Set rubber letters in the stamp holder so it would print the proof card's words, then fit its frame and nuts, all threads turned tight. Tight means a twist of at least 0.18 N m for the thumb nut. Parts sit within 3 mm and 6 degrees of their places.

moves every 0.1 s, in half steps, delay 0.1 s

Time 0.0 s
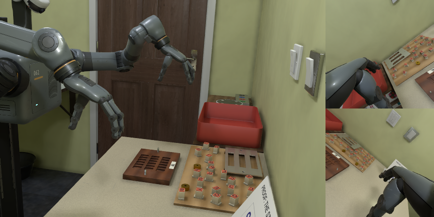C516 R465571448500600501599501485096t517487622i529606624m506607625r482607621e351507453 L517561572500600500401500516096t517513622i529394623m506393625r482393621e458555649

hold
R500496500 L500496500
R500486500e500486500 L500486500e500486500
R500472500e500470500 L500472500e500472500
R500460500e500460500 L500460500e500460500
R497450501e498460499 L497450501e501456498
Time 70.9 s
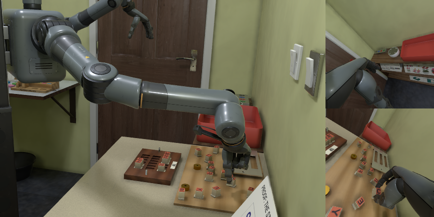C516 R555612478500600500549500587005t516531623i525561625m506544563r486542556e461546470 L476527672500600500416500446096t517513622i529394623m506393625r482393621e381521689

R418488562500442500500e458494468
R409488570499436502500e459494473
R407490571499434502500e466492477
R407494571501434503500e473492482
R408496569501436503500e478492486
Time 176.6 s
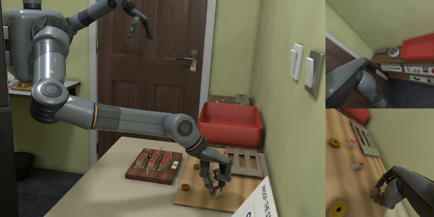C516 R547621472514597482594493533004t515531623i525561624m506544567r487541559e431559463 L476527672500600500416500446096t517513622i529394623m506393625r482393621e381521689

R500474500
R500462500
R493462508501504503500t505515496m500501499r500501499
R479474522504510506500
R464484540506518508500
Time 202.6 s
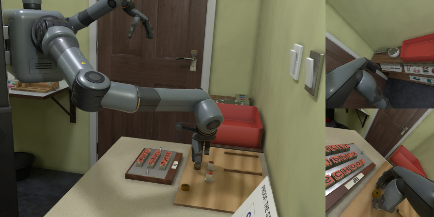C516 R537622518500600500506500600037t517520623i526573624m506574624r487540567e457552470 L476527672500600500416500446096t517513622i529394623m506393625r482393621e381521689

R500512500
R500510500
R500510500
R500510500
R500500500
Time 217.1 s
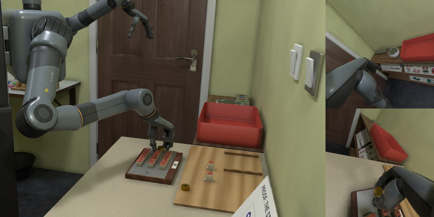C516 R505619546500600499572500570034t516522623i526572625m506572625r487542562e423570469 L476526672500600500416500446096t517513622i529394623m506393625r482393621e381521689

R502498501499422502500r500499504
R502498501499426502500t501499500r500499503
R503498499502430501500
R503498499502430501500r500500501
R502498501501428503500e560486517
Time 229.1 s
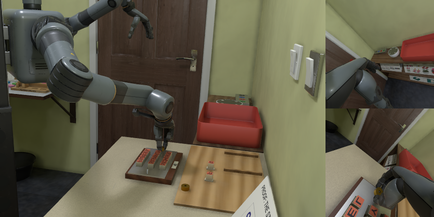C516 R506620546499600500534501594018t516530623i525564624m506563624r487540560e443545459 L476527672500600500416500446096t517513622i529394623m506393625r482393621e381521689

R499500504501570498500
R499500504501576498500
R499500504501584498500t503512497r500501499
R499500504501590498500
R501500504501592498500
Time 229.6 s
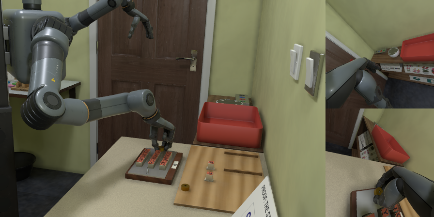C516 R506620546500600500589500546018t516529623i525564624m506563624r487542557e422570470 L476526672500600500416500446096t517513622i529394623m506393625r482393621e381521689

R501500504500586500500t502509498i500496499m500496499r500501499
R501500504498556499500t500503499i500499499m500499499r500500499
R501500504498522499500t500499500i500501500m500501500r500499500
R499500502t500499500i500501500m500501500r500499501
R500500500500492500500t501498500i500502500m500502500
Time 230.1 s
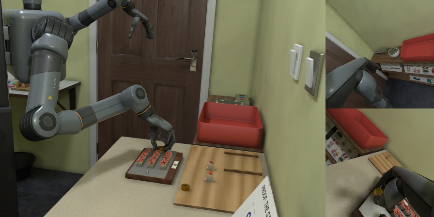C516 R506620546500600500600500505021t516528623i525566624m506565625r487542557e417581482 L476527672500600500416500446096t517513622i529394623m506393625r482393621e381521689

R500500500500458500500t501498500i500503500m500502500
R498498499498426499500t500494500i500505500m500506500r500500502
R499500497500412500500t500495500m500505500r500499505
R499500497500408500500t500497500r500499505
R501498498500412500500r500499506
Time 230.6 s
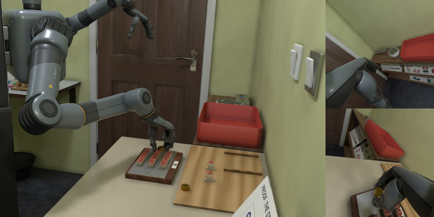C516 R506620546500600500577500563032t516522624i526571624m506571625r487541562e426565465 L476526672500600500416500446096t517513622i529394623m506393625r482393621e381521689

R500498500499418502500
R500500500501424503500r500500503
R501498498501430503500r500500502
R501498496500436500500e561446507
R501498496500440500500
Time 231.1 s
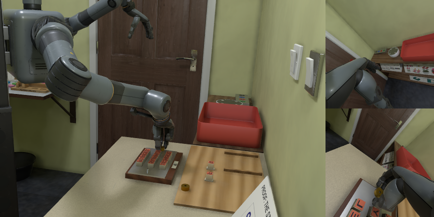C516 R506620546500600499519500598032t516522624i526571624m506571625r487540566e448541460 L476527672500600500416500446096t517513622i529394623m506393625r482393621e381521689

R500498500501438503500
R500498500499432502500
R500498500499424502500
R503500499499414502500
R503500499499402502500
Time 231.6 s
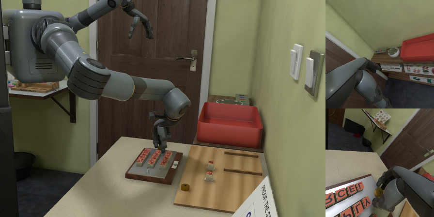C516 R506620546500600500452500588032t516522624i526571624m506571625r487540567e460545468 L476527672500600500416500446096t517513622i529394623m506393625r482393621e381521689

R503498499499400502500
R502498501498434499500
R500498500498476499500
hold
hold
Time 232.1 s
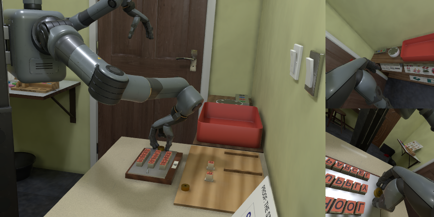C516 R506619546500600500416500555032t516522624i526571624m506571625r487540567e468549477 L476527672500600500416500446096t517513622i529394623m506393625r482393621e381521689

R500502500500502500500t501503500i500498500m500497500
R499504502500504500500t501505500i500496500m500495500
Rm500495500
R500500500498504499500t500504500i500496500m500495500
Rt500504500i500496500m500495500
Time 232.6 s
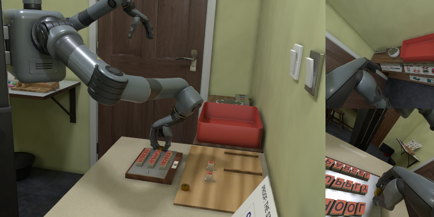C516 R506620546500600500418500557023t517527624i525567624m506566625r487540567e467549477 L476527672500600500416500446096t517513622i529394623m506393625r482393621e381521689

R500500500500510500500i500496500m500499500
R500500500500550500500t500499500i500496500
R498502499500590500500t500502499i500499500m500497499
R498500499503598499500t500508498i500498499m500495498r500500498
R500500500503588499500t501513497i500496499m500493498r500500497
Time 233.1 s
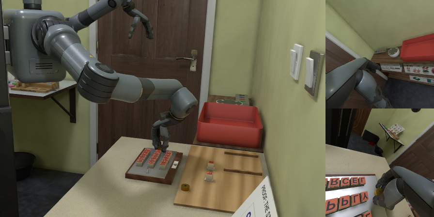C516 R505620546500600499459500591020t517528623i525564625m506565625r487540566e458545467 L476527672500600500416500446096t517513622i529394623m506393625r482393621e381521689

R502500501501576498500t501513497i500495498m500492497
R502500501501566498500i500494498m500491497r500500497
R500500500501560498500r500500497
R500500500501556498500
R500500500500558500500r500500497
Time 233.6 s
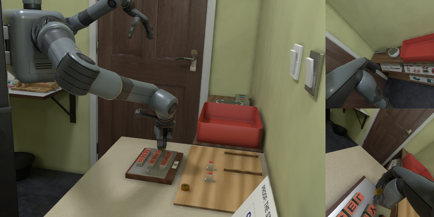C516 R506620546500600499521501598018t517530623i525563624m506565625r487540561e449539460 L476527672500600500416499446096t517513622i529394623m506393625r482393621e381521689

R500502500500562500500
R497502501501566498500
R497500501501574498500t502512497r500501498
R500500500500582500500
R500502500500590500500
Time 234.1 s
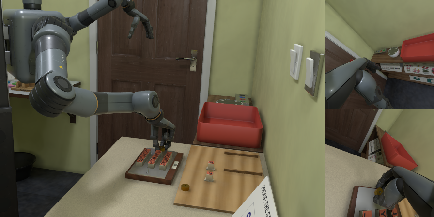C516 R506620546500600500577500564018t517530623i525563624m506565625r487541558e430560463 L476527672500600500416500446096t517513622i529394623m506393625r482393621e381521689

R500500500499594497500r500501499
R500500500498590499500t501509497i500497499m500493497
R499500502500560500500t500503499i500499499m500498499
R499500502500524500500t500499500i500501500m500501500r500499501
Rt500499500m500501500
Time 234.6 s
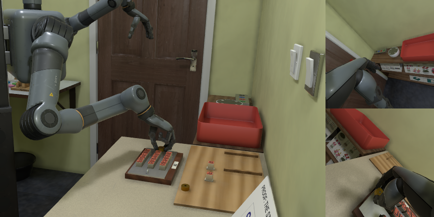C516 R506620546500600500600500507020t516528623i525564624m506566625r487542557e419579479 L476527672500600500416500446096t517513622i529394623m506393625r482393621e381521689

R498500499498492499500t500498500i500502500m500502500
R498500499498462499500t500498500i500503500m500502500
R498498499499432502500t500495500i501506500m500506499r500500501
R501498498499418502500m500504499r500499504
R501500498501414503500r500499506
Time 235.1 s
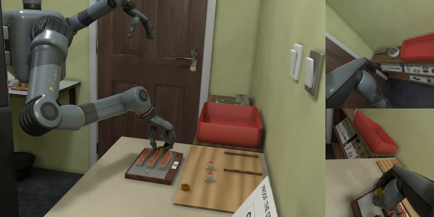C516 R506620546500600499588500548030t516524623i526570624m506571625r487541560e425568468 L476527672500600500416500446096t517513622i529394623m506393625r482393621e381521689

R500500500502420501500i500501501r500500506
R500498500502426501500r500500504
R500498500499432502500
R501498498500438500500r500500501
R501498498502444501500r500500501
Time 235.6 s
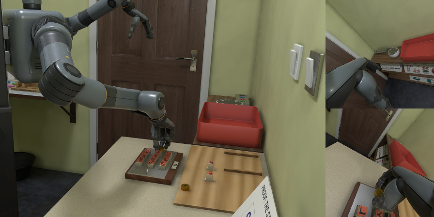C516 R505620546500600499538501593032t516523623i526571625m506571624r487540566e445541459 L476527672500600500416500446096t517513622i529394623m506393625r482393621e381521689

R503498499499446502500
R503498499499448502500
R500498500499450502500
R498498499502446501500
R500498500502440501500
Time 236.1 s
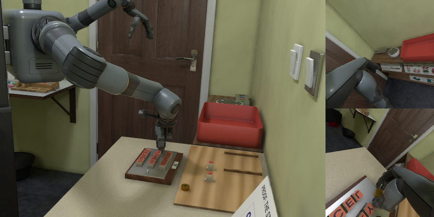C516 R506620546500600500488500599032t516523623i526571625m506571624r487540567e456537463 L476527672500600500416500446096t517513622i529394623m506393625r482393621e381521689

R500500500499430502500
R501500498497420501500
R503500499497408501500
R502500501499408502500
R502498501500442500500
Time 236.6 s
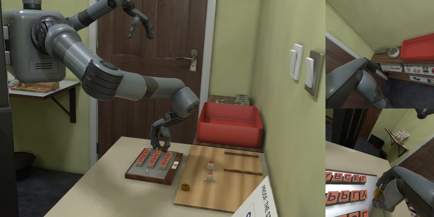C516 R506620546500600500422499562032t516523623i526571625m506571624r487540567e467546475 L476527672500600500416500446096t517513622i529394623m506393625r482393621e381521689

R501498498498480499500
hold
hold
R501502498t500502500i500496500m500498500
R501504496500502500500t500505500i499494500m500495500
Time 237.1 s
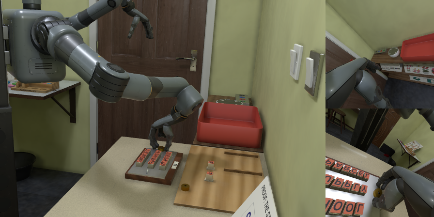C516 R506619545500600500417500555031t516523623i526570625m506571624r487540567e468547477 L476526672500600500416500446096t517513622i529394623m506393625r482393621e381521689

R499504496500504500500i499494499
R499500497500504500500t500504500i499494499m500495500
R500500500500504500500t500503500i499494500m500495500
R500500500501510498500t500503500i500496500m500495500
R499500502501546498500t500501500i500500499m500499500
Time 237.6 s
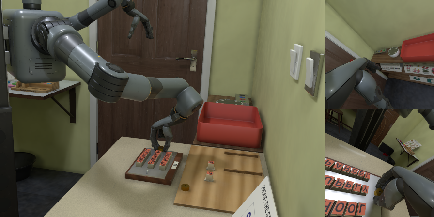C516 R506620545500600500420500560020t516528624i525563625m506565625r487540567e467547475 L476527672500600500416500446096t517513622i529394623m506393625r482393621e381521689

R499502502500584500500t501506498i500498498m500498498r500500499
R500500500500594500500t502512497i500496499m500496498r500500497
R498500499501586498500t502513497i500495499e457460455
R497500501501572498500i499493498m500494498r500500497
R499500502503560499500r500500497
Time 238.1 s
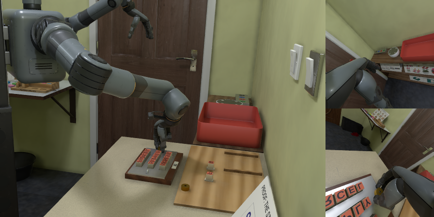C516 R506620545500600499484501599018t516530623i525563624m506565624r487540564e456538463 L476526672500600500416500446096t517513622i529394623m506393625r482393621e381521689

R500500500501552498500r500500497
R500500500501548498500t502510498i500495499m500496499r500500497
R500502500501546498500t502508498r500500497
R499500502500548500500i500496499
R497502501500552500500i500495498r500501498
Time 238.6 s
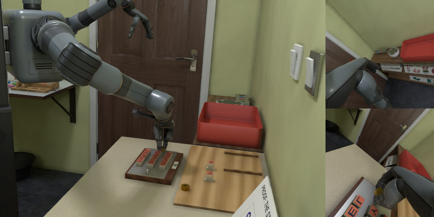C516 R506620545500600499530501595018t516529623i525563624m506565625r487540559e450534459 L476526672500600500416500446096t517513622i529394623m506393625r482393621e381521689

R497502501503554499500t502510497i499494498m500495498
R497502501501560498500t502512497m500495498r500501499
R499502502500568500500t503512497r500501499
R499500502500576500500m500494498r500501499
R499500502500584500500r500501499
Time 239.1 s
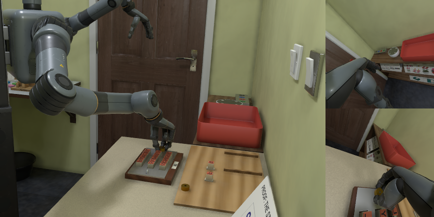C516 R506620546500600500579500562018t516530623i525563624m506565625r487542557e431558462 L476526672500600500416500446096t517513622i529394623m506393625r482393621e381521689

R499500502501590498500
R499500502501584498500t502508498i500495499m500496498
R499500502500554500500t500503499i500498499m500499499
R499500502497522501500t500499500i500501500m500501500
Rt500499500m500501500
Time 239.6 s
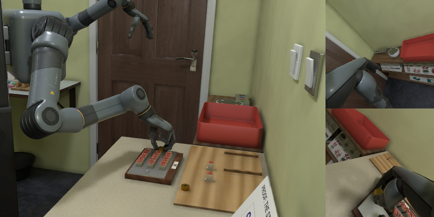C516 R506620546500600500600500508020t516528623i525564624m506565625r486542557e421577477 L476527672500600500416500446096t517513622i529394623m506393625r482393621e381521689

R498500499500492500500t500498500i500502500m500502500
R498500499500460500500t500498500i500503500m500502500
R498500499499430502500t500495500i501505500m500505500r500499502
R498500499499416502500r500499505
R499500497500412500500t501497500i500503500r500498506e567388430
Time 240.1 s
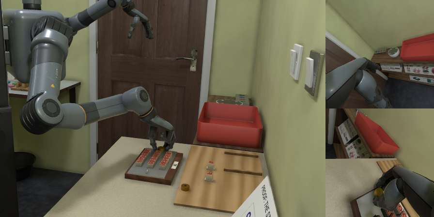C516 R505620546500600499587500550029t516524623i526569624m506570625r487541559e427565466 L476527672500600500416500446096t517513622i529394623m506393625r482393621e381521689

R501498498500418500500i500502500r500499506
R500498500499426502500r500499505
R500500500501436503500
R501500498501442503500r500500502
R501498496500448500500e565420515
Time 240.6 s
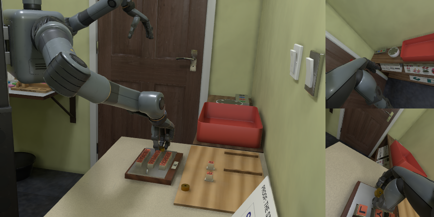C516 R505620546500600499537501593032t517523623i526571624m506571625r487540566e449534459 L476527672500600500416500446096t517513622i529394623m506393625r482393621e381521689

R501498496500450500500
R501498498499452502500
R501498498499452502500
R500498500501448503500
R500498500502442501500
